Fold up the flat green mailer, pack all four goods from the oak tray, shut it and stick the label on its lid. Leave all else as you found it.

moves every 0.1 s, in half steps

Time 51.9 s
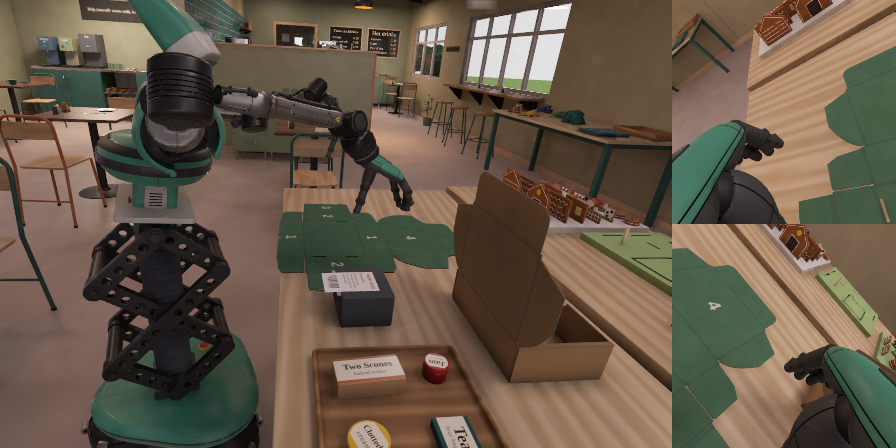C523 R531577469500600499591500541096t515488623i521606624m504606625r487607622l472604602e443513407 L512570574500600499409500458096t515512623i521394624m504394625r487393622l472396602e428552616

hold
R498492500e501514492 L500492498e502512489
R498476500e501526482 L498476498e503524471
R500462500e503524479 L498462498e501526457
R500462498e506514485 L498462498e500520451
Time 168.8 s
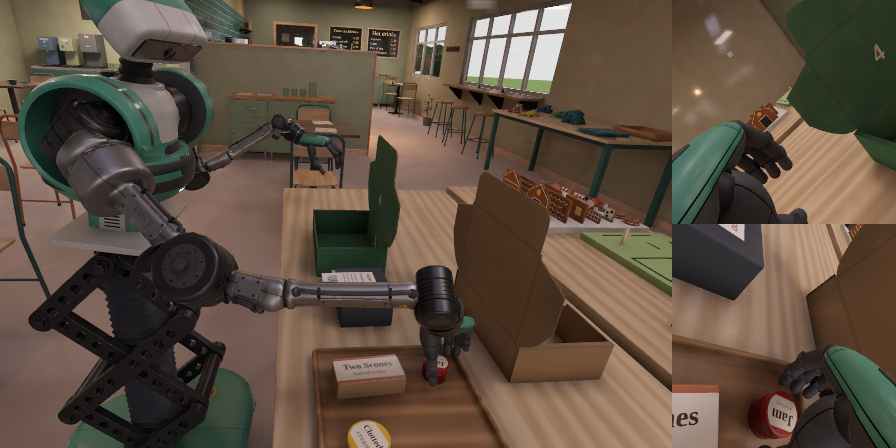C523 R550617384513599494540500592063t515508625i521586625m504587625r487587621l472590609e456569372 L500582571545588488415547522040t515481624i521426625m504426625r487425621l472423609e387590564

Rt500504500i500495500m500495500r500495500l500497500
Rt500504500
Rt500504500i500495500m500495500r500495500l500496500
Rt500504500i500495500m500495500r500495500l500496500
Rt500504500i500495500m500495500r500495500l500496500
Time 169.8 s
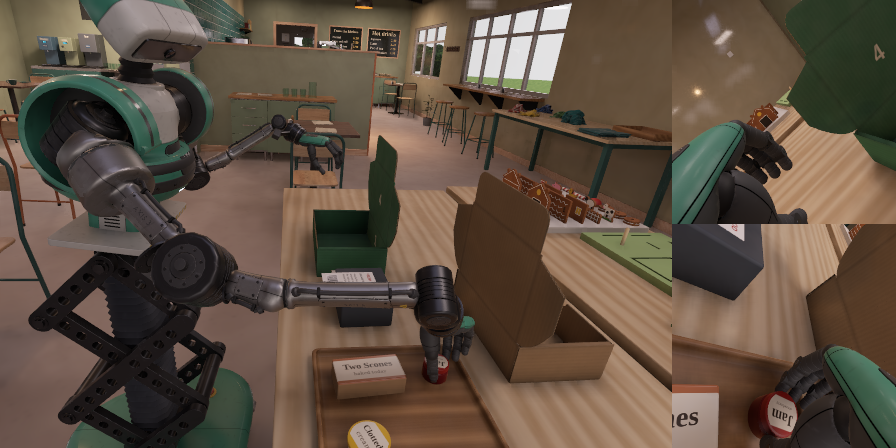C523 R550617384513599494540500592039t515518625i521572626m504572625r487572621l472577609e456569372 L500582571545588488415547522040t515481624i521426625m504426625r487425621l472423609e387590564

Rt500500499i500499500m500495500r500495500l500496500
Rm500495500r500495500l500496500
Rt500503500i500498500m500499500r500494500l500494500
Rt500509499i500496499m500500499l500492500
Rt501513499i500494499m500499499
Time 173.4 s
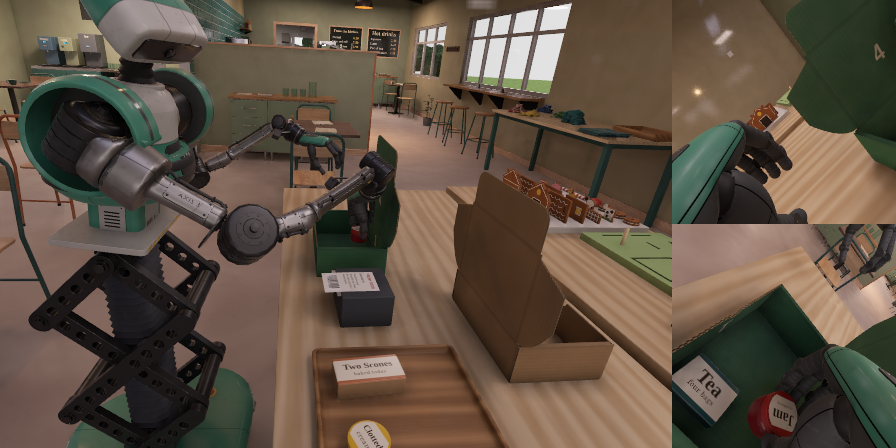C523 R522603487513599504472500596035t515520624i521570626m504569626r487563621l473566609e465572410 L500582571545588488415547522040t515481624i521426625m504426625r487425621l472423609e387590564

R506572499
R504564499
R502548500
R502536498
R502516500
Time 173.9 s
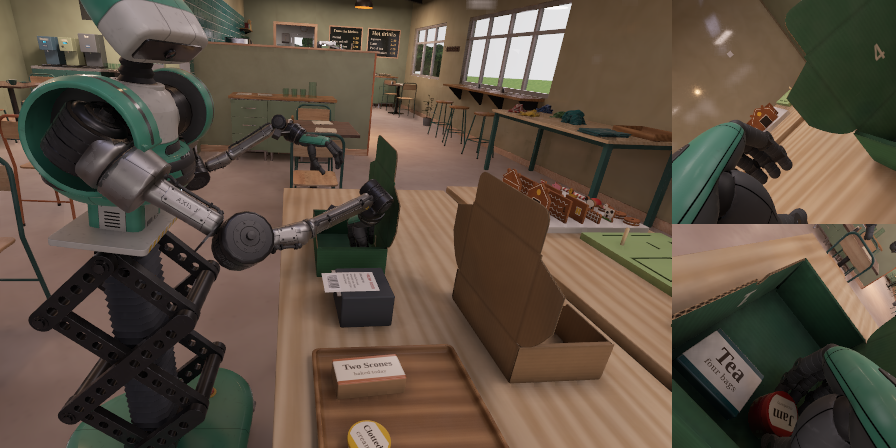C523 R523618487513599504472500596035t515520624i521570626m504569626r487563621l473566609e462576411 L500582571545588488415547522040t515481624i521426625m504426625r487425621l472423609e387590564

R500506500
hold
hold
Rt500509499i500494499m501497499
Rt500503500i500498500m500499500
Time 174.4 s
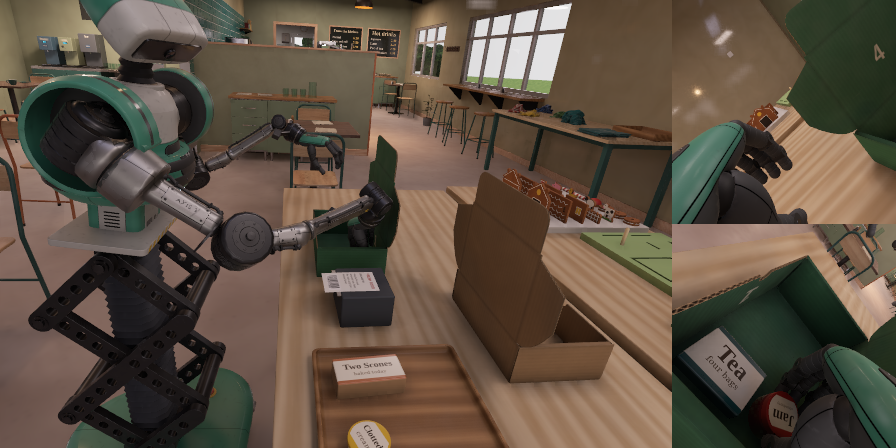C523 R523619487513599504472500596035t514519625i521570625m504569625r487563621l473566609e462576411 L500582571545588488415547522040t515481624i521426625m504426625r487425621l472423609e387590564

Rt500499500i500501500m500501500r500501500l500501500
Rt500499500i500502500m500502500r500502500l500502500
Rt500499500i500502500m500502500r500503500l500503500
Rt500498500i500502500m500503500r500503500l500503500
Rt500495500i500506500m500507500r500507500l500507500
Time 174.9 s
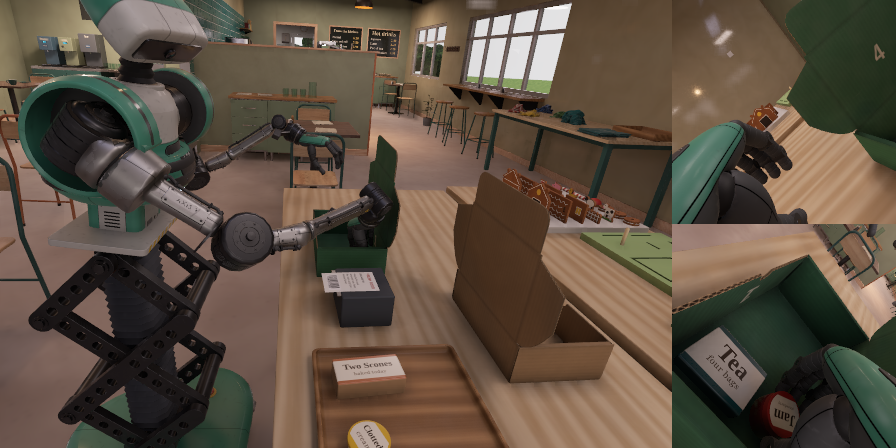C523 R523619487513599504472500596041t514517625i521573626m504572626r487567621l473569609e462577411 L500582571545588488415547522040t515481624i521426625m504426625r487425621l472423609e387590564

Rt501491500i500511500m500512500r500515500l500517500
Rt501487500i500515500m500516500r500521500l500519500
Rt501491500
Rr500510500
Rl500503499
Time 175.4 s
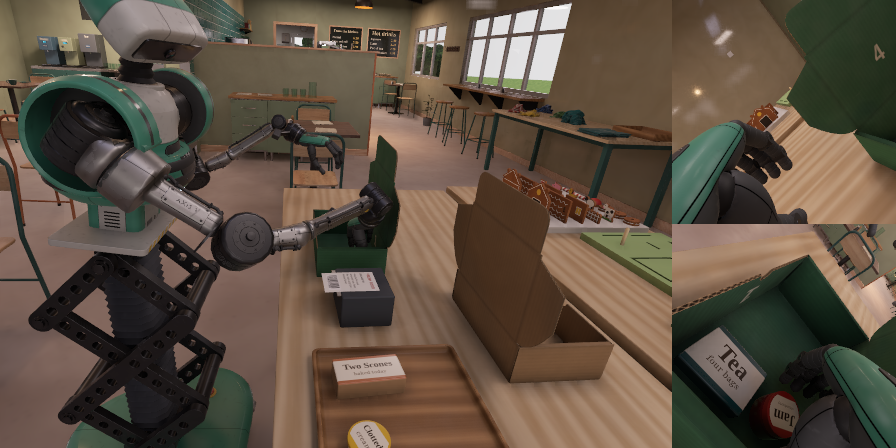C523 R523619487513599504472500596070t515504625i521589626m504589626r487589622l473590609e462577411 L500582571545588488415547522040t515481624i521426625m504426625r487425621l472423609e387590564

hold
R500496498
R500486498
R498450498
R495412497
R493396485
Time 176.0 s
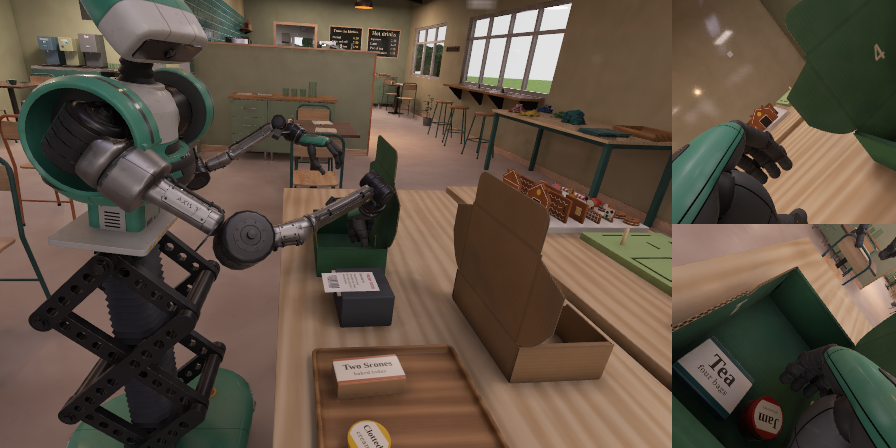C523 R523610487514599504472500596070t515504625i521589626m504589626r487590622l472591609e464575410 L500582571545588488415547522040t515481624i521426625m504426625r487425621l472423609e387590564

R492404465498500502500
R492434424499502504500
R490466390499504504500
R489484372499504506500
R489484370499502506500
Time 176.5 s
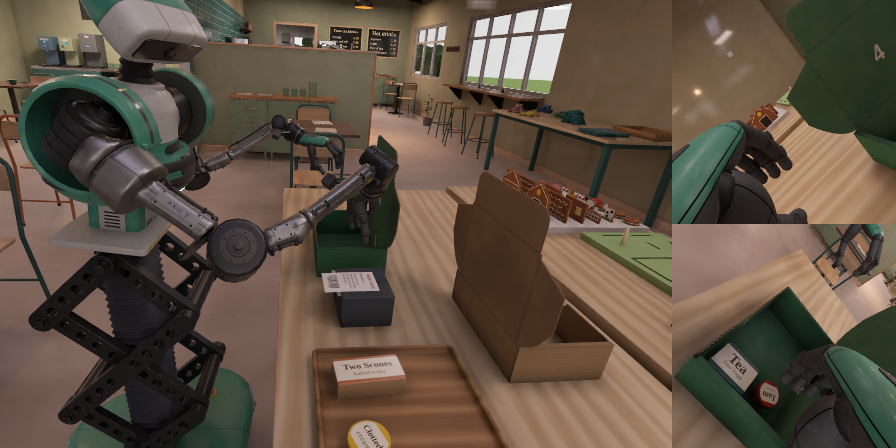C523 R520594466511599503474500597070t515504625i521589626m504589626r487590622l472591609e462574395 L500582571545588488415547522040t515481624i521426625m504426625r487425621l472423609e387590564

R489486372499502506500
R489488372497502507500
R493498371497504507500
R499508370
R503518370499502506500
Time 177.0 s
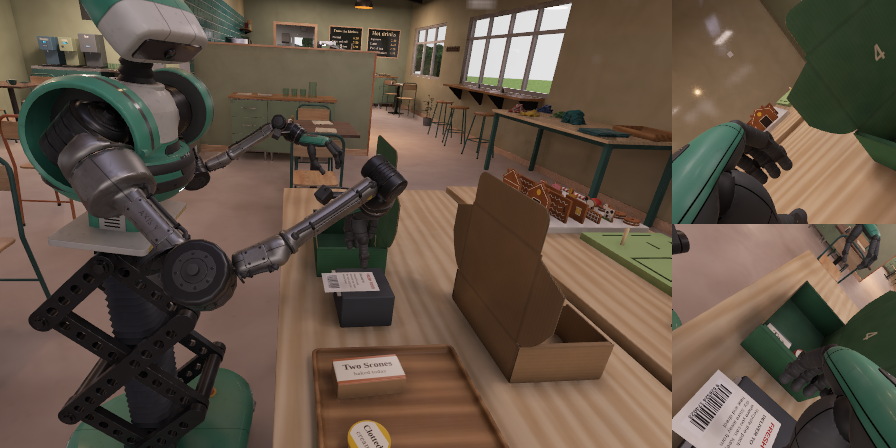C523 R517592433507600502476500597070t515504625i521589626m504589626r487590622l472591609e454574375 L500582571545588488415547522040t515481624i521426625m504426625r487425621l472423609e387590564

R503522372497504507500
R505526373
R505528373497502505500
R505526373499502504500
R505526373499504504500
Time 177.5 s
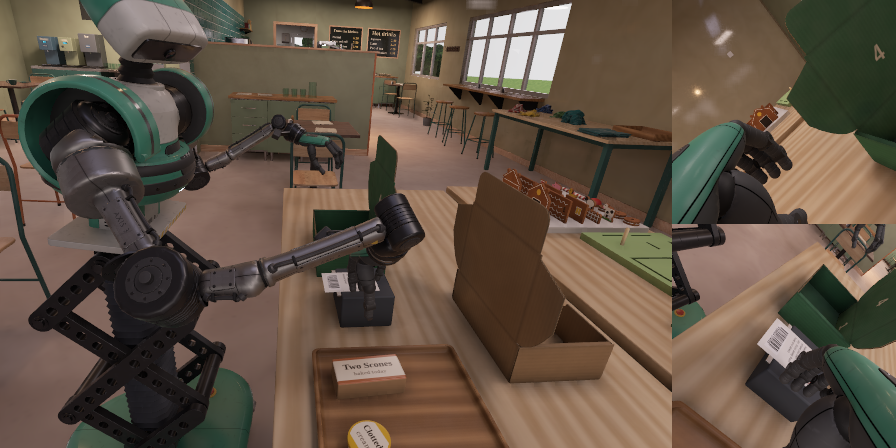C523 R518599399503600501479499598070t515504625i521589626m504589626r487590622l472591609e447571363 L500582571545588488415547522040t515481624i521426625m504426625r487425621l472423609e387590564

R504526376497504505500
R503522384497502505500
R502514427
R501504471
R502500498498500500500
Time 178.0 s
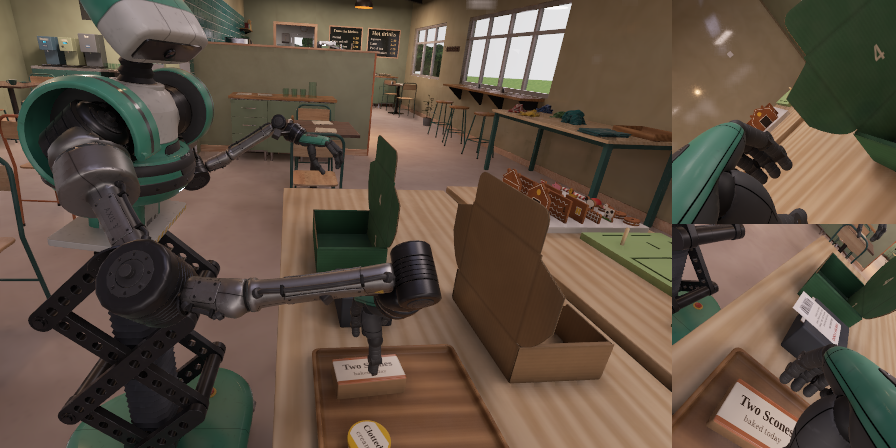C523 R518603376500600501481499598070t515504625i521589626m504589626r487590622l472591609e446567359 L500582570545588488415547522040t515481624i521426625m504426625r487425621l472423609e387590564

hold
hold
R501524504t500497500i500504500m500504500r500504500l500504499
R501546506500498500500t500495500i500505500m500505500r500505500l500505498
R501554508e501508506
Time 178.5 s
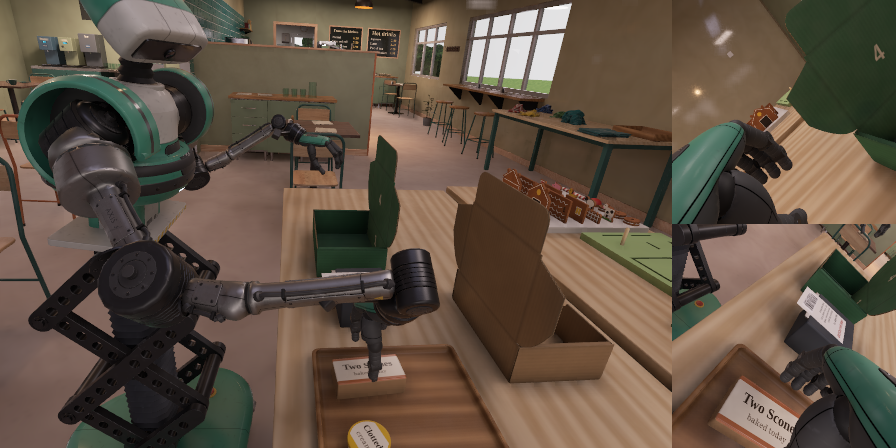C523 R518608377500600500480500598076t515501625i521592626m504592626r487593622l473594607e446568360 L500582571545588488415547522040t515481624i521426625m504426625r487425621l472423609e387590564

R503546506500498500500
R502540502
R500534500
R498520500
hold
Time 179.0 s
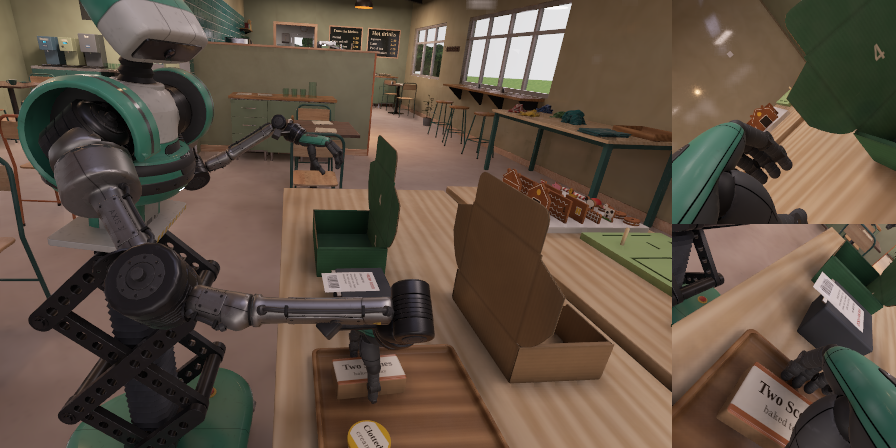C523 R519618378500600500479500598080t515499625i521594626m504594626r487594622l472596607e446570361 L500582571545588488415547522040t515481624i521426625m504426625r487425621l472423609e387590564

R500500500
hold
Rt500502500i500498500m500498500r500498500l500498501
Rt500504500i500496500m500496500r500496500l500496502
Rm500495500r500495500
Rt500504500i500496500m500495500r500495500l500496502
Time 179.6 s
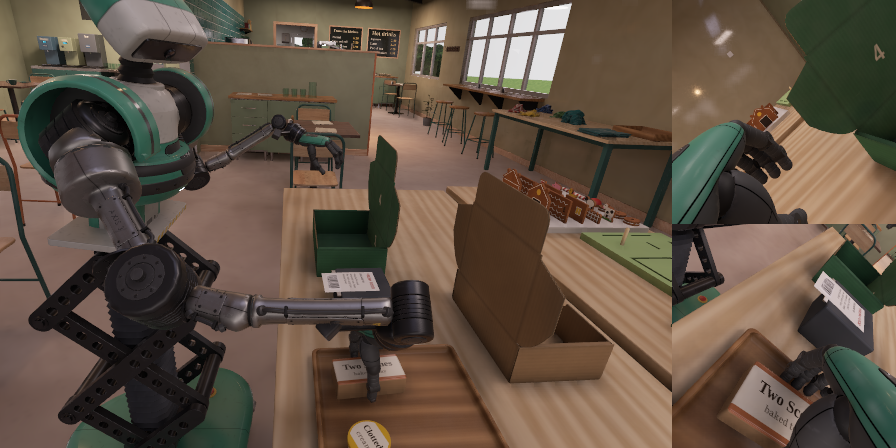C523 R519618378500600500479500598072t515503625i521590626m504590626r487590622l473592608e446570361 L500582571545588488415547522040t515481624i521426625m504426625r487425621l472423609e387590564

Rt500504500i500496500m500495500r500495500l500496501
Ri500496500m500495500r500495500l500495501
Rt500504500i500496500m500495500r500495500l500497500
Rt500504500i500496500m500495500r500495500l499500499
Ri500496500m500495500r500495500l499502499
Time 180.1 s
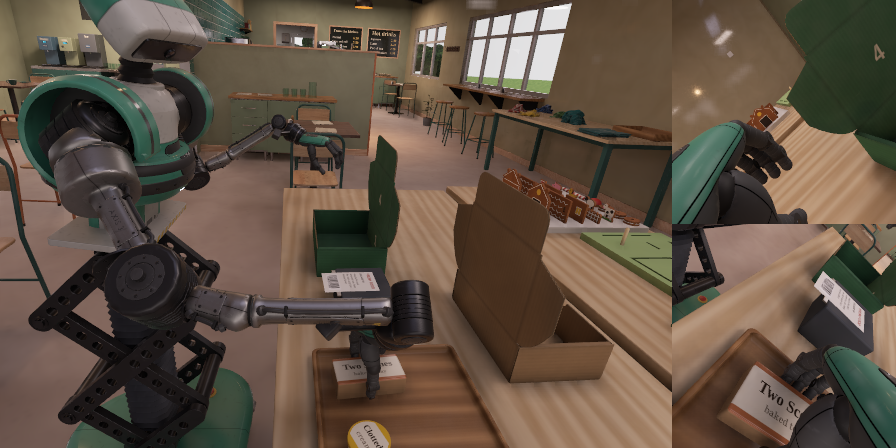C523 R519618378500600500479500598060t515508625i521584626m504582626r487582622l474583611e446570361 L500582571545588488415547522040t515481624i521426625m504426625r487425621l472423609e387590564

Rt500504500i500496500m500495500r500495500l499503498
Rt500504500i500495500m500494500r500495500l499503498
Rt500499500i500495500m500499500r500495500l499503498
Ri500495500r500495500l499508498
Rt500504500i500499500m500498499r500499500
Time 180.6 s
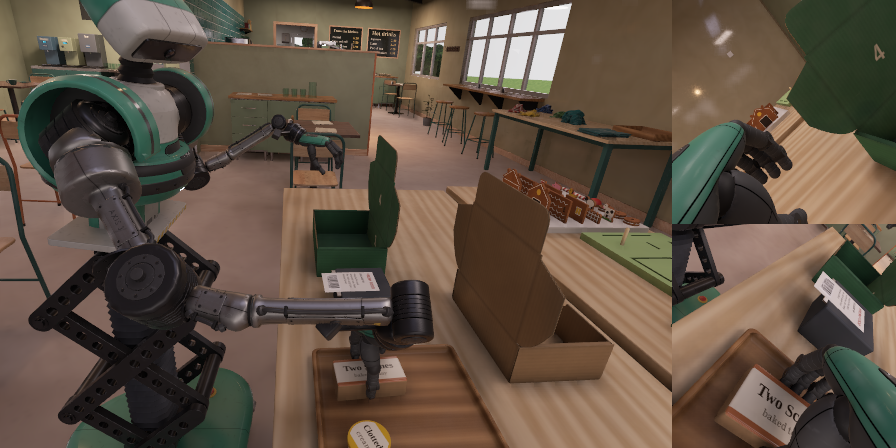C523 R519618378500600500479500598056t515507625i521578626m504579626r487576622l473586610e446570361 L500582571545588488415547522040t515481624i521426625m504426625r487425621l472423609e387590564

Rt500511499i500499499m500497499
Rt500516499i500497499m500496499r500499500
Rt500513499
R500498500t500513499i500493500m501494499
Rt499512499
hold
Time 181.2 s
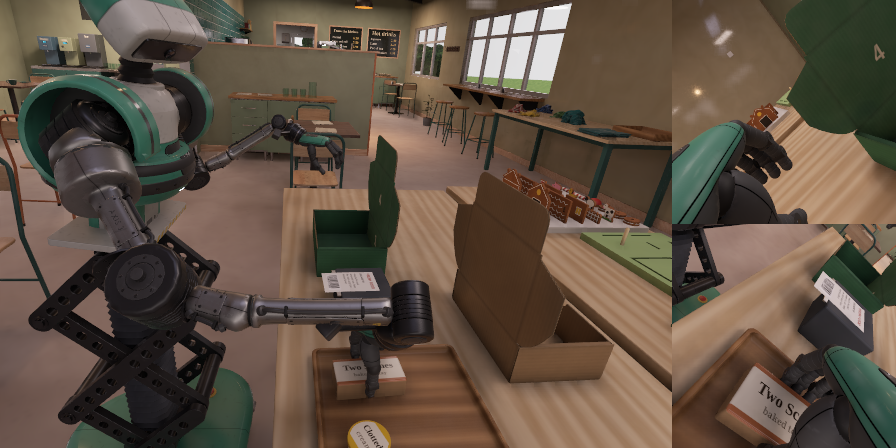C523 R519618377500600500479500598053t516510624i521579626m504578625r487577622l472590609e446570361 L500582571545588488415547522040t515481624i521426625m504426625r487425621l472423609e387590564

Ri500494499m500495499
hold
hold
R500458500
R500418502
R498394511500502500500
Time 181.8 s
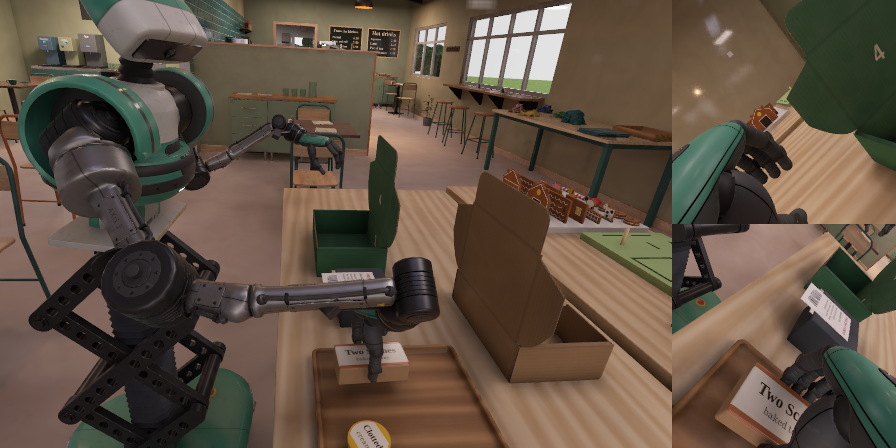C523 R519607378500600500479500598053t516510624i521579625m504578625r487577622l472590609e446568360 L500582570545588488415547522040t515481624i521426625m504426625r487425621l472423609e387590564

R494402527500504500500e501470480
R492428564500508500500e498482486
R490460599500512502500e498506500
R490484621502514502500e500524514
R489494628502514500500
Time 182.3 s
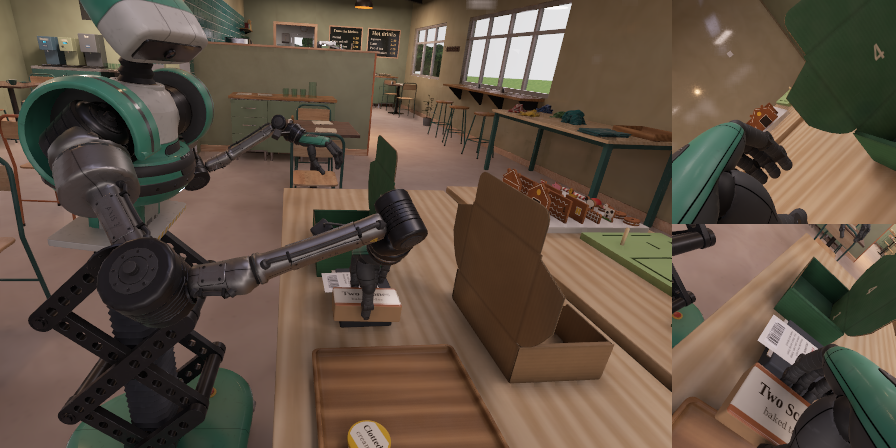C523 R517594400500600500488500599053t516510624i521579625m504578625r487577622l472590609e446567359 L500582571545588488415547522040t515481624i521426625m504426625r487425621l472423609e387590564

R489494628500514500500
R487496628500516500500
R489496628502516500500
R489498628502516500500
R488498626502514500500
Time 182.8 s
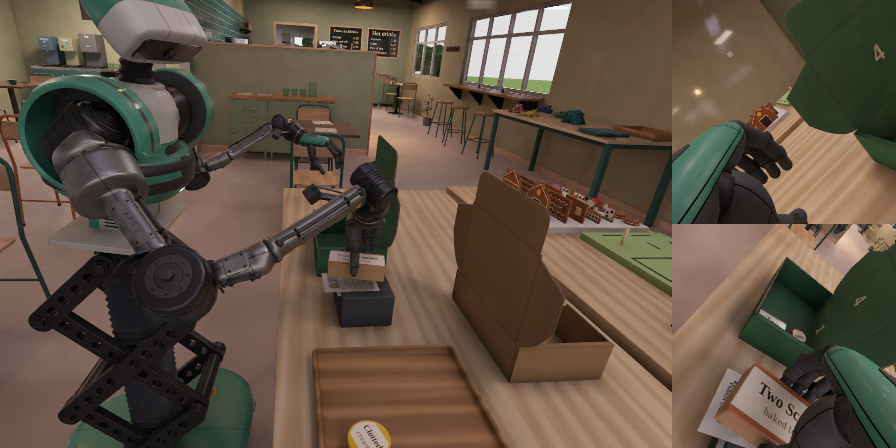C523 R515594433500600499502501600053t516510624i521579625m504578625r487577622l472590609e450573368 L500582571545588488415547522040t515481624i521426625m504426625r487425621l472423609e387590564

R486498626502514500500
R484500626502516500500
R484502626500516498500
R486502626500516498500
R486502626502514500500
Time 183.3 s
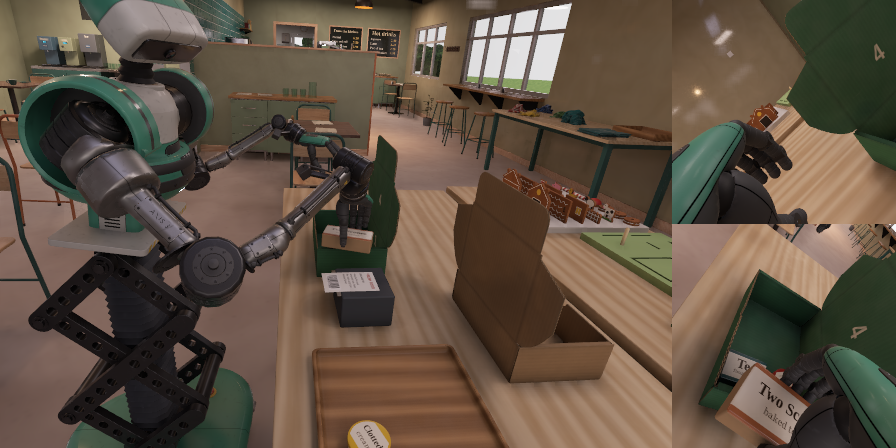C523 R511594466500600499516501599053t516510624i521579625m504578625r487577622l472590609e457577384 L500582571545588488415547522040t515481624i521426625m504426625r487425621l472423609e387590564

R486502626502514500500
R484504626500516500500
R484504626500516498500
R486506624502514498500i500495500r501497499
R491522603502512498500
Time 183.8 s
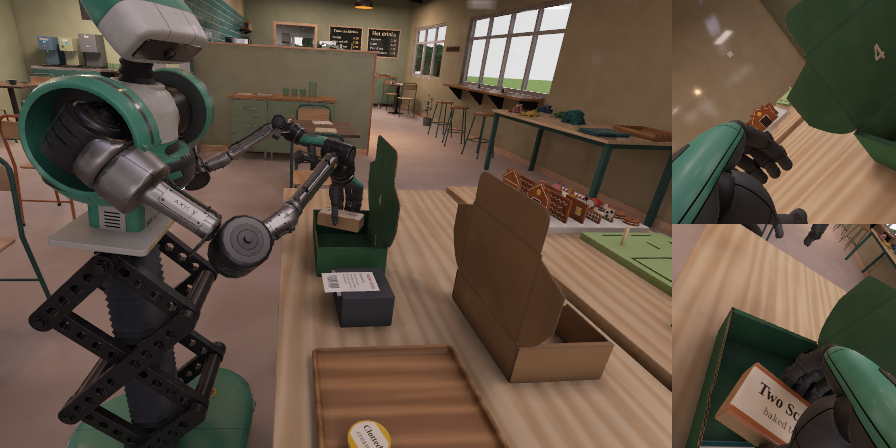C523 R508596499500600500529500596053t516510624i521579625m504578625r488577622l472590609e462577406 L500582571545588488415547522040t515481624i521426625m504426625r487425621l472423609e387590564

R496542576500510500500
R503564540500506500500
R504574513
R506576499
R506566497
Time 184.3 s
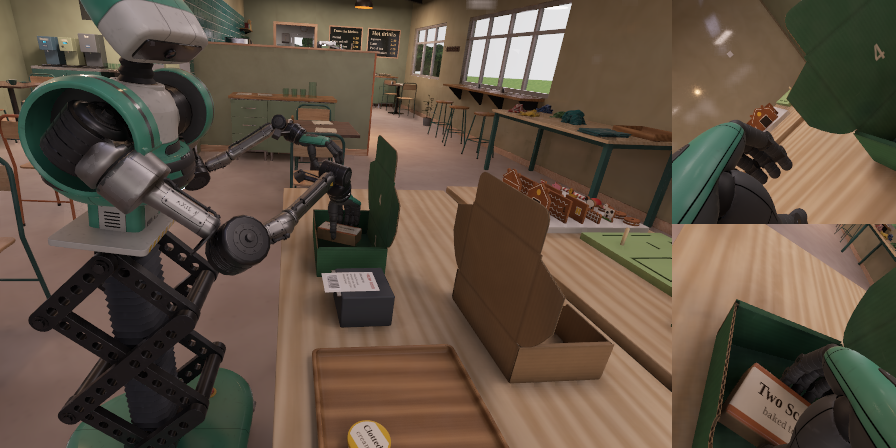C523 R509613507500600500532500595053t516510624i521579626m504578625r488577622l472590609e459580414 L500582571545588488415547522040t515481624i521426625m504426625r487425621l472423609e387590564

R504552497
R502538500
R500520500
hold
R500500498
hold
Rt500510499i500496499m500496499r500499500
Rt500503500i500499500m500499500
Rt500499500i500501500m500501500r500501500
Rt500499500i500501500m500501500r500501500l500501499
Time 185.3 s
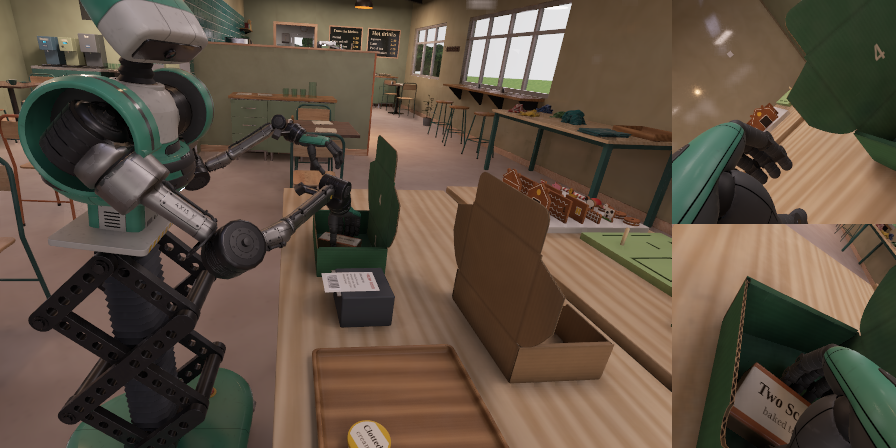C523 R509620507500600500532500595055t516509624i521580626m504579625r488578622l472590609e457582414 L500582571545588488415547522040t515481624i521426625m504426625r487425621l472423609e387590564

Rt500498500i500502500m500502500r500502500l500502499
Rt500498500i500502500m500502500r500503500l500504499
Rt500495500i500507500m500507500r500507500l499507498
Rt499490500i500512500m500513500r500514500l500507497
Rt499490500i500512500m500513500r500514500l500508496
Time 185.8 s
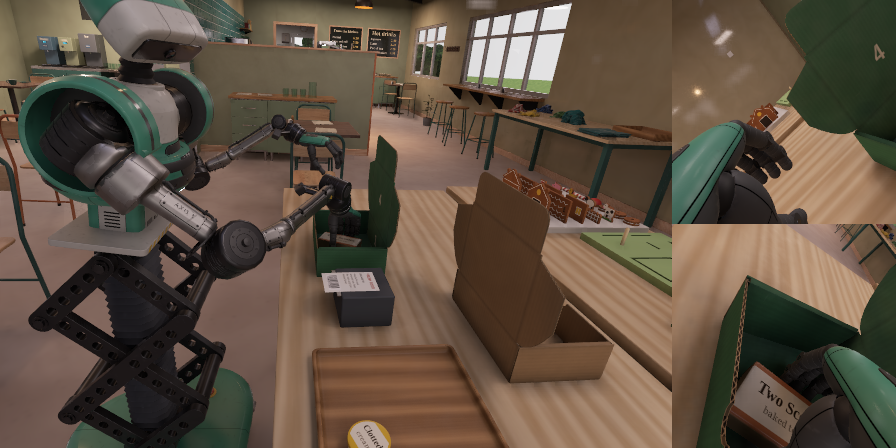C523 R509620507500600500532500595068t516503624i521587626m504586625r488586622l473594607e457582414 L500582571545588488415547522040t515481624i521426625m504426625r487425621l472423609e387590564

Rt499495500m500509500
Rt500499500l499505498
Rl499502499
Rl499500500 L505500493
R500496500l500498501 L527500465
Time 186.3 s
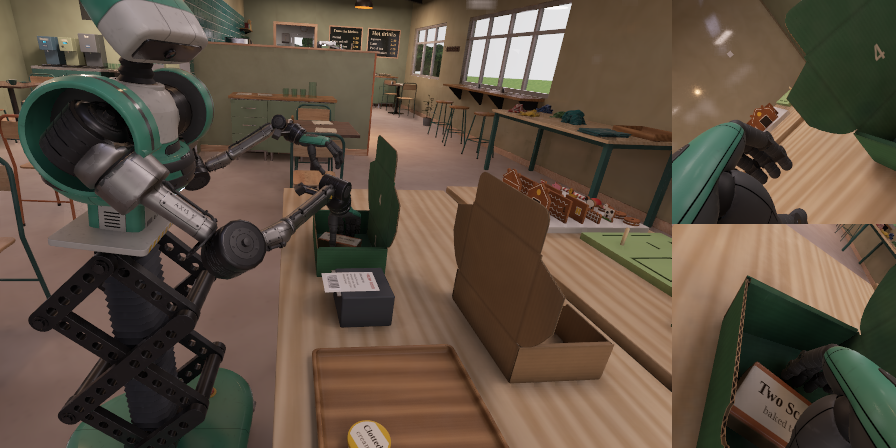C523 R509620507500600500532500595082t515498624i521595626m504595625r488595622l472599605e457582414 L500582570545588488415547522040t515481624i521426625m504426625r487425621l472423609e387590564

R500486500l500498501 L552500435
R498450498l500498501 L566498418502498500500
R497414496 L564498421
R497396484500504500500 L540498449
R498402466500510500500 L515498479
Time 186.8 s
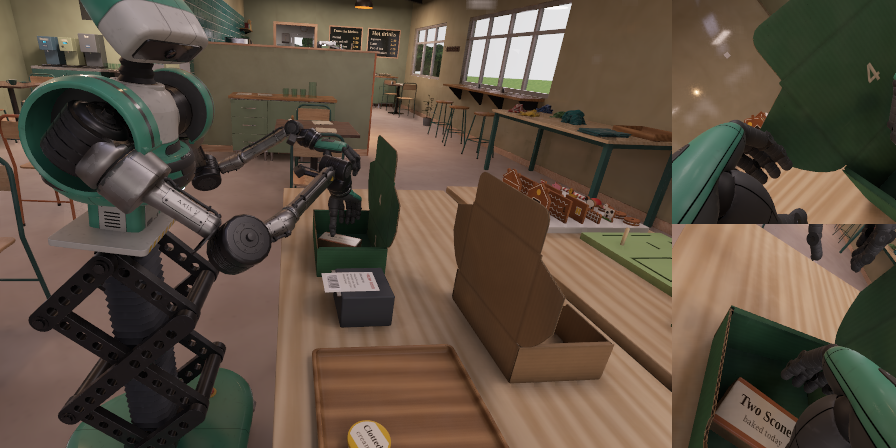C523 R509605506500600500533500594082t515498624i521595626m504595625r488595622l472597606e461579413 L514582553545589489414546522040t515481624i521426625m504426625r487425621l472423609e398590565

R506434428500520500500
R515466394500530500500
R520486373500536502500
R519490369500536502500
R519490369498536502500e471502408
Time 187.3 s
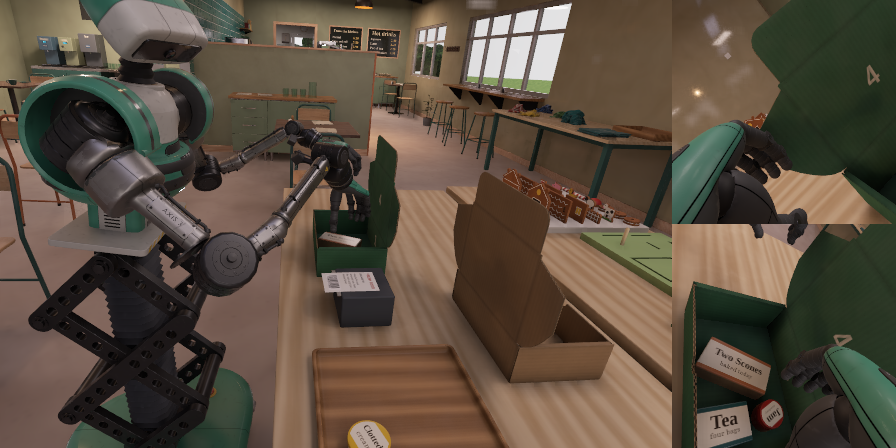C523 R512594480501600501556499583082t515498624i521595626m504595625r488595622l472596606e457581394 L514582553545588489414547522040t515481624i521426625m504426625r487425621l472423609e398591564

R519490369498536502500e469496410
R519490371498536500500
R519492371498536500500
R519492371498536500500
R519494371500536502500
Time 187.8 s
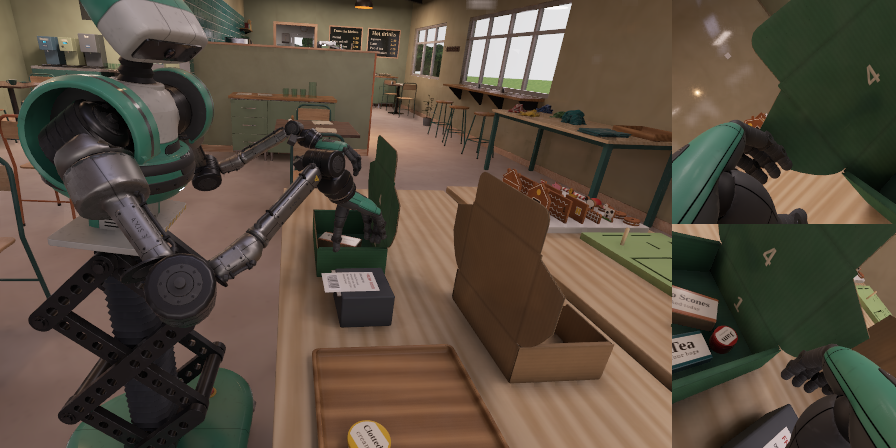C523 R516592446501600500580499561082t515498624i521595626m504595625r488595622l472596606e447579373 L514582553545588489414547522040t515481624i521426625m504426625r487425621l472423609e398590564

R519498371500536502500
R521502371498536500500
R521504371498536500500
R520504373498536500500
R520504373498536500500
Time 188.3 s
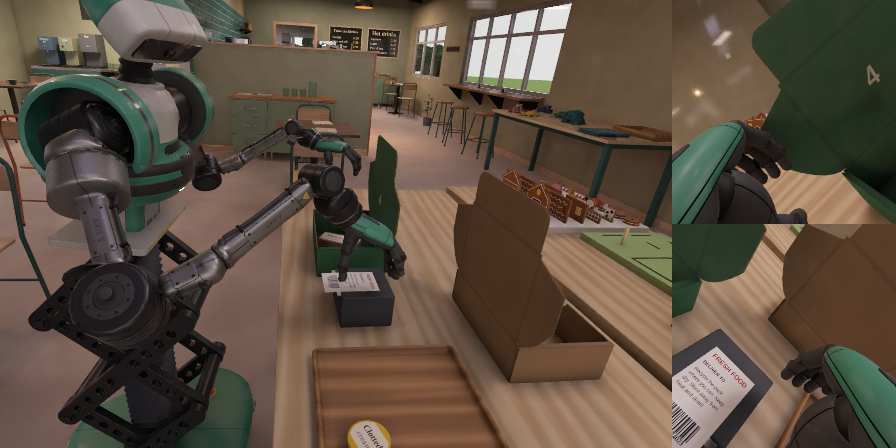C523 R520592415500600501594500535082t515498624i521595626m504595625r488595622l472596606e435575357 L514582553545588489414547522040t515481624i521426625m504426625r487425621l472423609e398590564

R521506371500536500500
R521506371500536500500
R520506373498536500500
R520504373498536500500
R520504373500536500500
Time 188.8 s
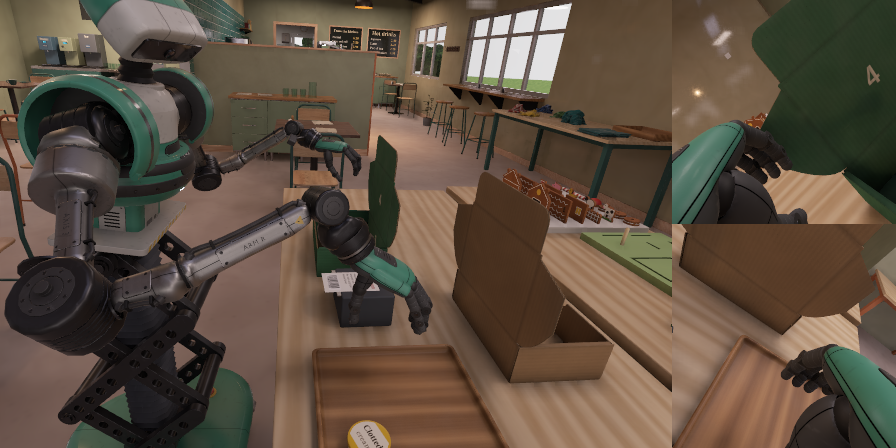C523 R526593378500600500600500499082t515498624i521595626m504595625r488595622l472596606e425569348 L514582553545588489414547522040t515481624i521426625m504426625r487425621l472423609e398590564

R519504371500538500500
R519506371498538500500
R522504373498536500500
R522504373498536500500
R522504373498536500500
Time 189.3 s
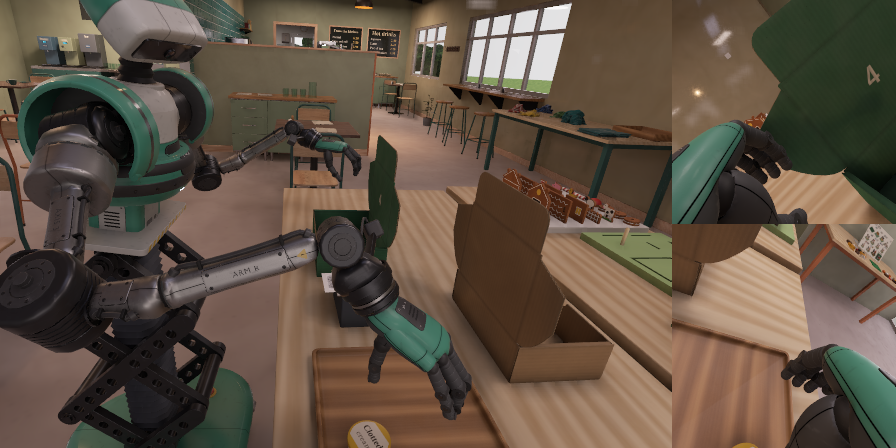C523 R531594345500600501594500467082t515498624i521595626m504595625r488595622l472596606e425566346 L514582553545588489414547522040t515481624i521426625m504426625r487425621l472423609e398590564

R519504381498534500500
R512502425498522500500
hold
hold
hold
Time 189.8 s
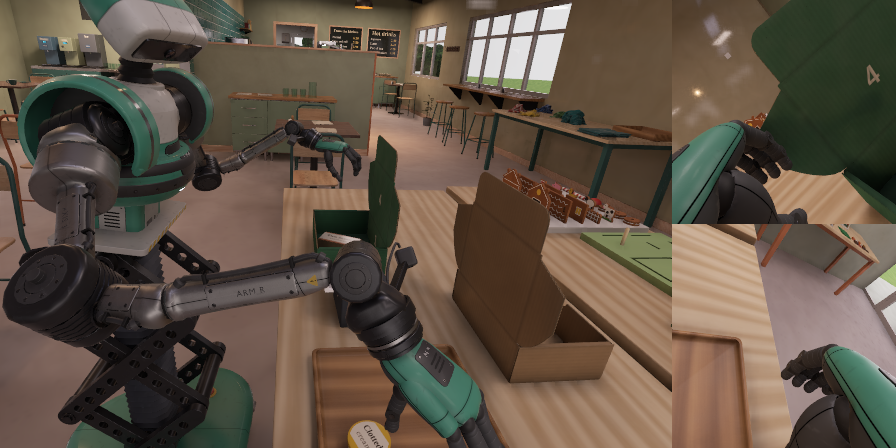C523 R533595328500600500587500452082t515498624i521595626m504595625r488595622l472596606e429564347 L514582553545588489414547522040t515481624i521426625m504426625r487425621l472423609e398590564

R500500502
L500500500
hold
hold
R500500502
hold
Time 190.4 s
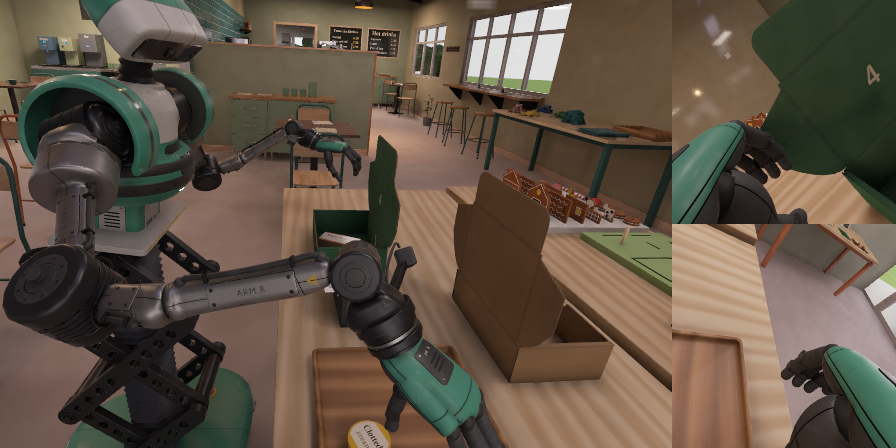C523 R533595328500600500588500452082t515498624i521595626m504595625r488595622l472596606e429564347 L514582553545588489414547522040t515481624i521426625m504426625r487425621l472423609e398590564

hold
hold
B498503500
R500500500 B493510500
B485520500
B478528500
